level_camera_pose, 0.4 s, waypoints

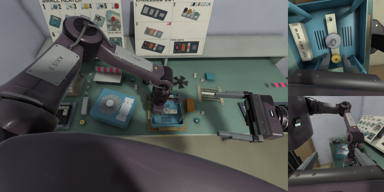R 222 340 140, -96 21 19, 19 -5 98, 110. L 74 656 286, 1 100 0, -21 0 -98, 34. Base. Camera 702, 0 86 50, 100 0 0
R555585285404521519519495598110 L518664321501600500479500402034 B500500500

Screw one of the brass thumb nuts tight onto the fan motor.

R556585285 L519664321501600500568500427034
